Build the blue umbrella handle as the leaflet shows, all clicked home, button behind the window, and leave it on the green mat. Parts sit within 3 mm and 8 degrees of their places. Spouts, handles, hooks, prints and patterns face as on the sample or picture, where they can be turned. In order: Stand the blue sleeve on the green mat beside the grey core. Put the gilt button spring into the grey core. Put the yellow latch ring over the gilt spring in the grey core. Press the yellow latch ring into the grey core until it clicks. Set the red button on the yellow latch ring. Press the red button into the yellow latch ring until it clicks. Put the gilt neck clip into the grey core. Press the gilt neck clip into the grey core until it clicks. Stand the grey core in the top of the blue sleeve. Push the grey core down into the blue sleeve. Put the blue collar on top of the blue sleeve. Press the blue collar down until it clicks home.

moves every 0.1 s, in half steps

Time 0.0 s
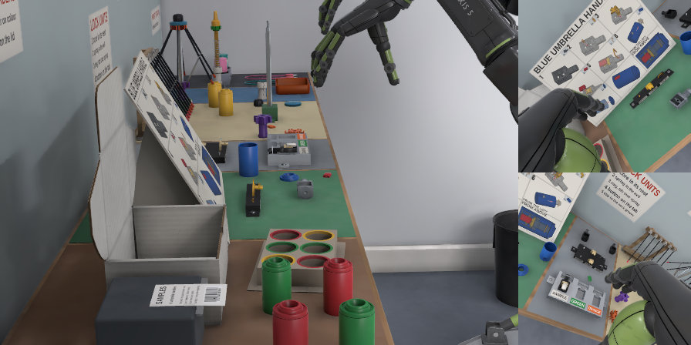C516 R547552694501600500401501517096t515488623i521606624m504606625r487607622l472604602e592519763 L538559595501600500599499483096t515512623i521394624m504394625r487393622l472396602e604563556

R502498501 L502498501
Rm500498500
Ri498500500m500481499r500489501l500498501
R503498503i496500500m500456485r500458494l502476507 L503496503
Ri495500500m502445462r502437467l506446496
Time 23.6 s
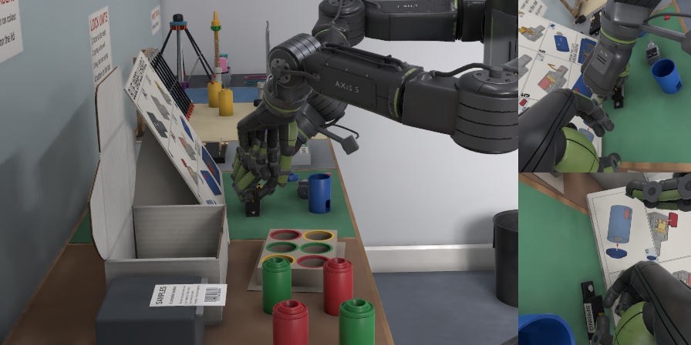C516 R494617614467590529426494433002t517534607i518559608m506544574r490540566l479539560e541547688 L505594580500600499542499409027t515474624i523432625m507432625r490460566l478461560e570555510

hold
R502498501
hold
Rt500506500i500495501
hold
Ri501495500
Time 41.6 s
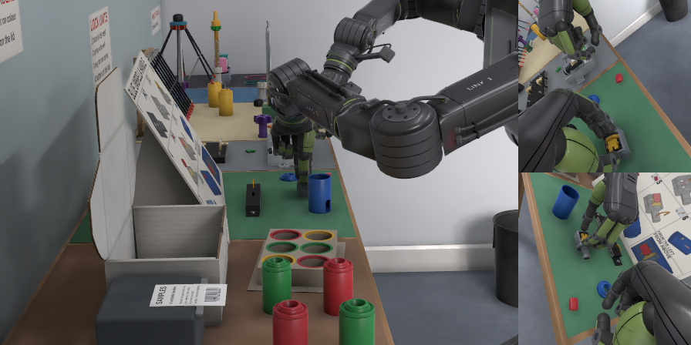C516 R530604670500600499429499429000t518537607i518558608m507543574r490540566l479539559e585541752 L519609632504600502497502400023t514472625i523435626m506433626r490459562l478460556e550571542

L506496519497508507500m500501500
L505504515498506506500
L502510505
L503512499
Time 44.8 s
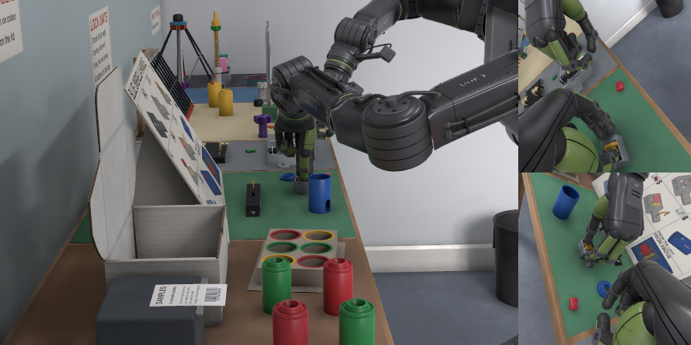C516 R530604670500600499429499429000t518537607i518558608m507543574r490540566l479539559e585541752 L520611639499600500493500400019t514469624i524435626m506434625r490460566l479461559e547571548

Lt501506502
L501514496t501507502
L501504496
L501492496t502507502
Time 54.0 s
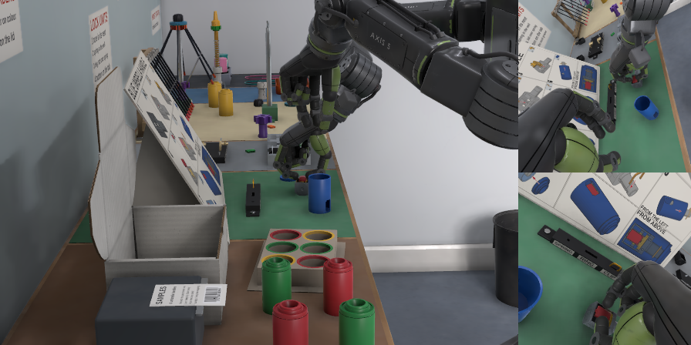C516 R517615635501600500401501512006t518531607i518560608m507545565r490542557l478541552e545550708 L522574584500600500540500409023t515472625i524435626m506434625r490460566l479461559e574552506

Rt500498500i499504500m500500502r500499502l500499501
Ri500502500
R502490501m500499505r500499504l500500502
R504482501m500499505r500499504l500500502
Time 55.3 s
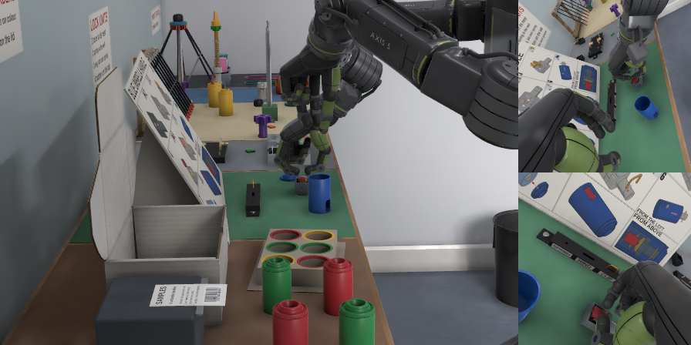C516 R517612635501600500401501512000t517535607i518557608m507544574r490540566l478539559e545549708 L522574584500600500540500409023t515472625i524435626m506434625r490460566l479461559e574552506

Rt500502500i500495500
Rt500502500i500496500
Rt500503500
R501500503t500504500
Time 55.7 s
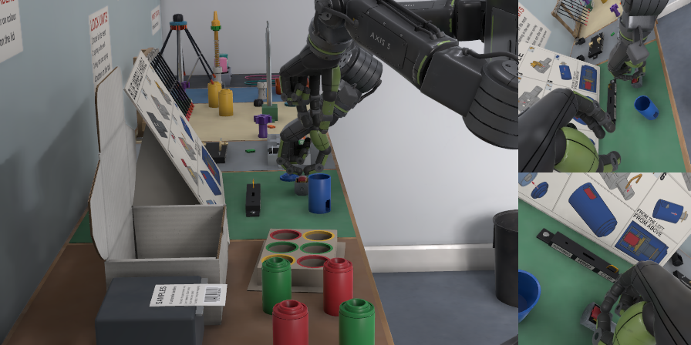C516 R517612635501600500401501512000t517538607i519552608m507544574r490540566l478539559e545549708 L522574584500600500540500409023t515472625i524435626m506434625r490460566l479461559e574552506

R499508502t500504500
R497516501t500502499i500499499
R500520500t501505496i501494496m500500499r500500499l501500499
R503524503t501506496i501493496m500500497r500500497l501501497
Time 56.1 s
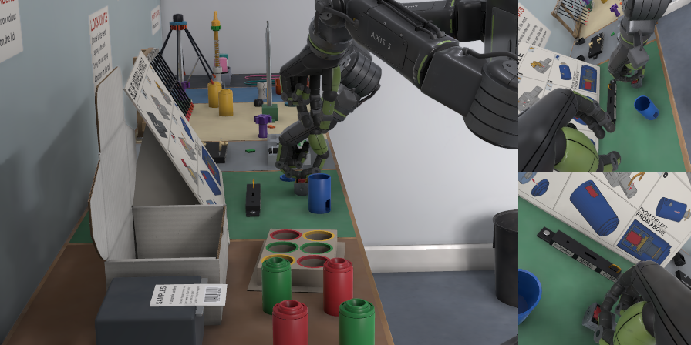C516 R517614635500600500401500512000t517540605i519551607m507544574r490540566l478539559e545550708 L522574584500600500540500409023t515472625i524435626m506434625r490460566l479461559e574552506

R503522503t503513493i503487493
Rt504519489i504482489m500500497r500500497l501500497
Rm500500497r500500497l500500498
Rm500500497l500500498
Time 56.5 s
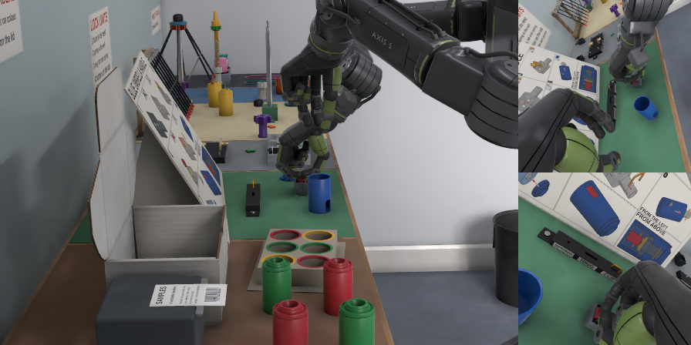C516 R516615635499600499401500512000t517540605i520550606m507544570r490540562l479539555e545551708 L523574584500600500540500409023t515472625i524435626m506434625r490460566l479461559e574552506

R505518504i504483489r500500498 L499500504501498498500t500494500i500505500m500505500
R505506504t503514492i503488492m499500500r500501500l501500500 L492506516501490498500
R504490506t501505498i500498498m499500502r500500502l500500502 L483514532500482500500t500498499i499502499m500501499
R505470510t500497501i499506501m500501504 L480520548497474501500t501492498i499505499m500504499r500500499l500500499
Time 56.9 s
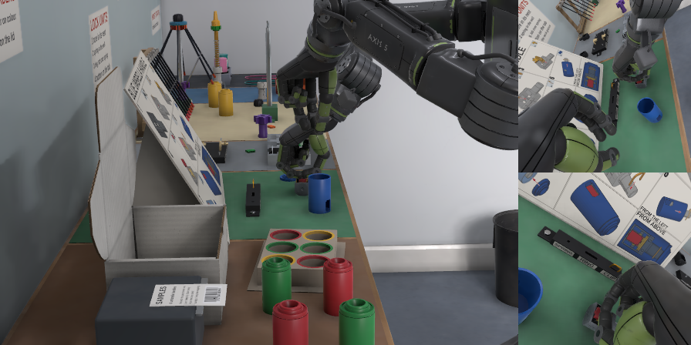C516 R517614635501600500401501512000t517540605i519550606m506544569r490540561l479539555e545550708 L520576587501600501547500412013t515467625i524439626m506438625r490460566l479461559e572553508

R508452518i499507501r500500502l500501503 L479524556498468499500t500499500i500501500m500501500r500499500l500500501
R517456541500492500500m500500502r500500502l500500503 L477524560500466500500
R523468562500482500500m500500502r500500502l500500502 L475526559499464502500r500500501l500500501
R526482572500474500500i500501501r500500502 L475528561499464502500
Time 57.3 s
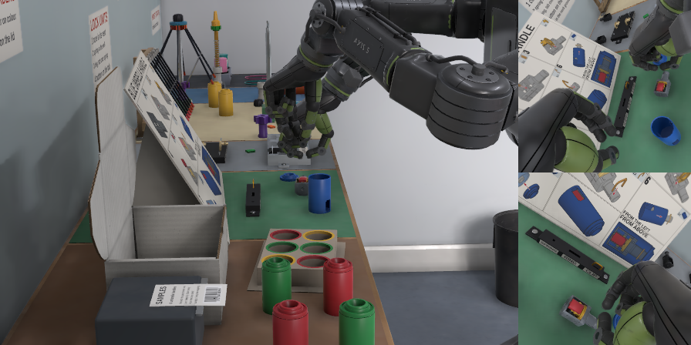C516 R520606643501600500400501505000t517538606i519557607m506544572r490540564l478540558e550544718 L515582599501600500568499427011t515466624i524440625m506439625r490459566l479461560e563554516

R527492575500468500500m500500501r500500502l501500501 L475528561500466500500
R525494574500464500500m500499501 L475528559500466500500e459508551
R526494572500464500500 L476528557500464500500e458506559
R527494570500466500500 L474526556500464500500e461510564
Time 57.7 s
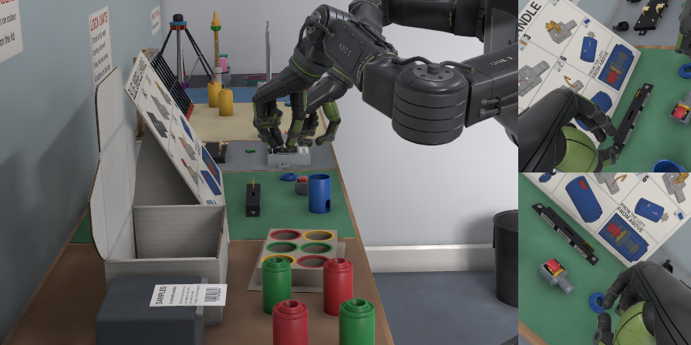C516 R525604660501600500402501479000t517537606i519558608m507544574r490540566l479540559e566543739 L508589612501600500585499447011t515466625i524440625m506439625r490460567l478461560e553556528

R527494570500468500500 L474528556500464500500e463510569
R521496557500474500500 L476528557499464502500
R515498540500480500500 L476528557499466502500
R508498518500488500500 L474530556500466500500
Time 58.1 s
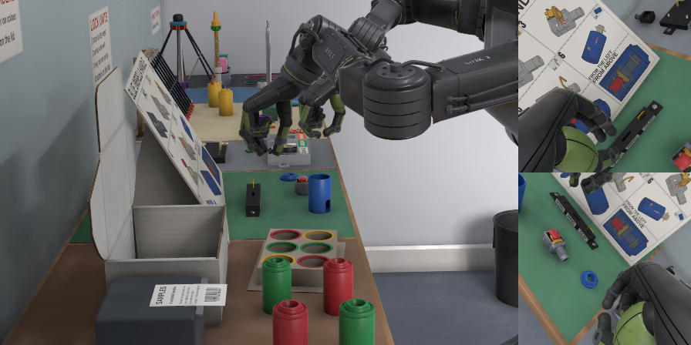C516 R529604672500600499408500460000t517537606i519557608m507544574r490540566l479540559e583544752 L502595625501600499596499472011t515466625i524440625m506439625r490460567l478461560e546559544

R502498505 L475530555500466500500
L477536549500468500500
L482540540500472500500
L491542524500484500500
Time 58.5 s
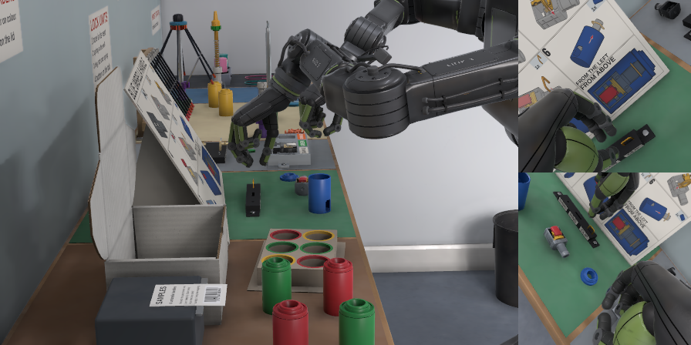C516 R529604673501600499409500458000t517537606i519557608m507544574r490540566l479540559e585544752 L496604636501600499600499496011t515466625i524440625m506439625r490460567l478461560e542563561

R503496497 L496540509501494503500
L500524500501498503500
hold
L503498499
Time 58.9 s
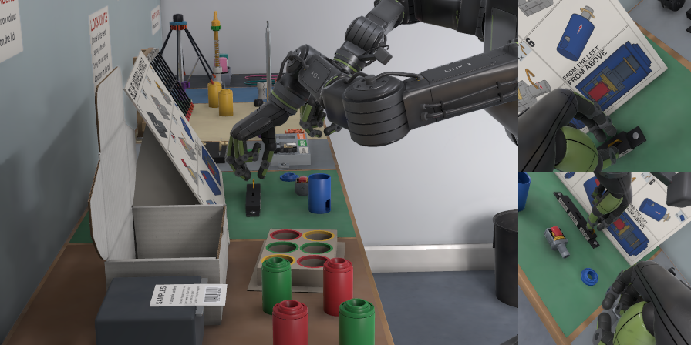C516 R529604673500600499409500458000t517537606i519557608m507544574r490540566l479540559e585544752 L496609638501600500600499499011t515466625i524440625m506439625r490460567l478461560e542566563

hold
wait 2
L501496496
R501498496
hold
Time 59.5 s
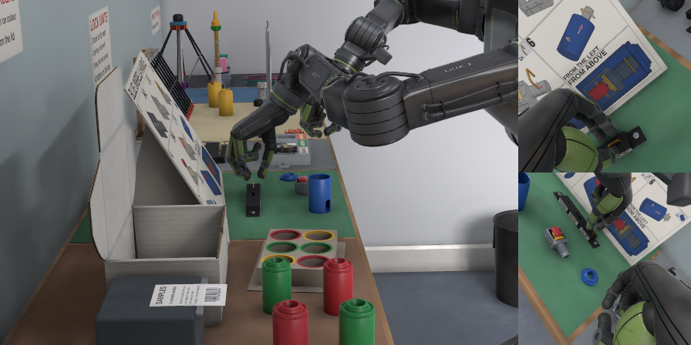C516 R529604673501600499409500459000t517537606i519557608m507544574r490540566l479540559e584544752 L496609638501600500600499499011t515466625i524440625m506439625r490460567l478461560e542566563

L501498498
hold
R503498499
L501504498
L501514498e500500500
L501514496
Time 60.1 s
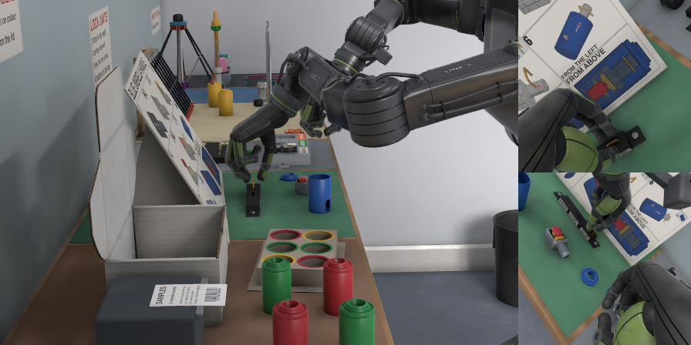C516 R529604673501600499409500459000t517537606i519557608m507544574r490540566l479540559e584544752 L496611638501600500600499499011t515466625i524440625m506439625r490460567l478461560e542566563

L500504496
L501500498
hold
hold
Lt500494500i500505500m500505500
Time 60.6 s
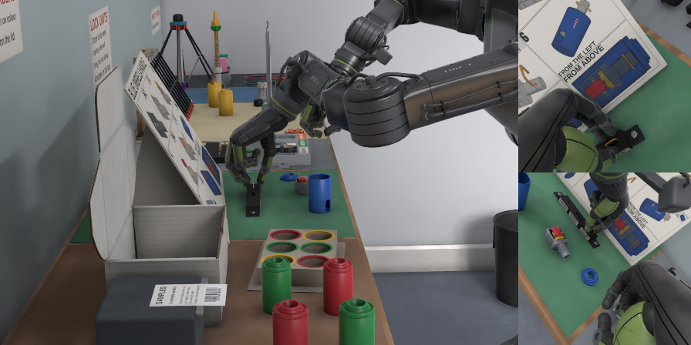C516 R529604673501600499409500459000t517537606i519557608m507544574r490540566l479540559e585544752 L495612637501600500600499499011t515466625i524440625m506439625r490460567l478461560e543566562

hold
Lt500494500i500506500m500505500
Lt500494500i500506500m500505500
Lm500505500
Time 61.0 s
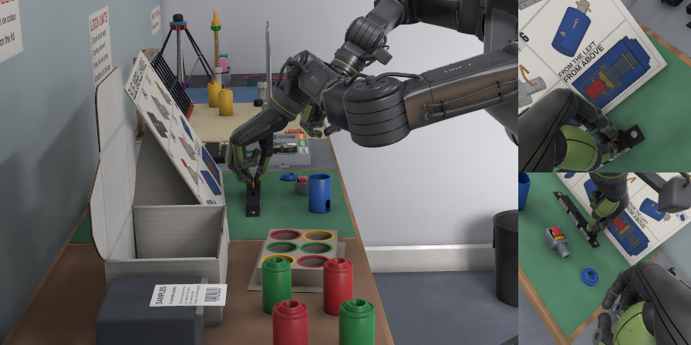C516 R529604673501600499409500459000t517537606i519557608m507544574r490540566l479540559e585544752 L495612637501600500600499499000t515460625i524446626m506445625r490460567l478461560e543566562

Lt500497499i499502499m500501500
Lt501492497i498504498m500501498r500500498l500500498
Lt501489496i498505498m500502498r500500497l501500497
Li499505498m500503498r500500497
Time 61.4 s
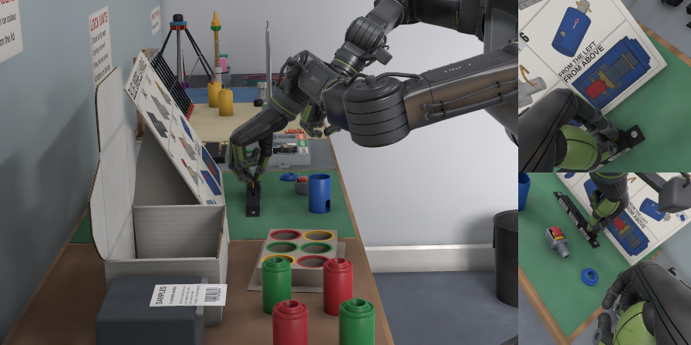C516 R529604673501600499409500459000t517537606i519557608m507544574r490540566l479540559e585544752 L495612637501600500600499499000t515459625i524446626m506445625r490460565l479461558e543566562

L503494499i499506498m499504498r500500497l501499497
L503484499r500500497
L503476499r500500497l501500498
L503476499r500500497l500500498
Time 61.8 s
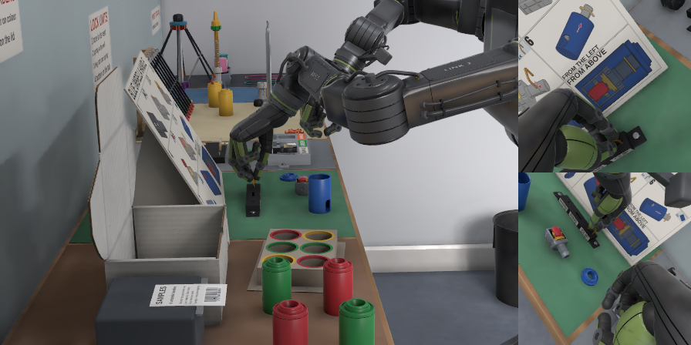C516 R529604673501600499409500459000t517537606i519557608m507544574r490540566l479540559e585544752 L496609637501600500600499499000t515459625i524447626m506446625r490460561l479460555e542565562

L506474500
L514468503r500499497l500500498
L518472503500508500500
L518484503500520500500l500499498
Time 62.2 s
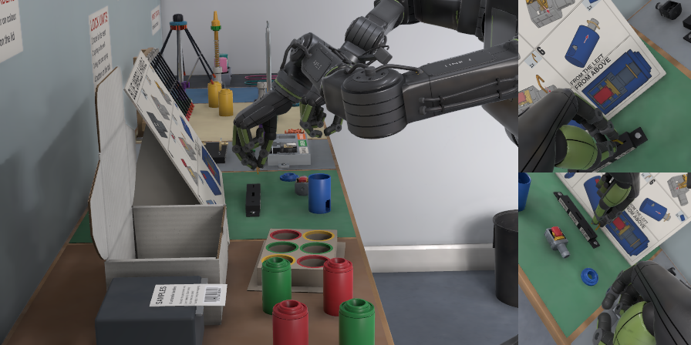C516 R529604673501600499409500459000t517537606i519557608m507544574r490540566l479540559e585544752 L498604638501600500600499497000t515459625i524447626m506446625r491459558l479460553e542563562

L518492503500530500500r499499498
L516496502500534500500
L515498501500534500500
L514496503502536501500r500498499l500499499
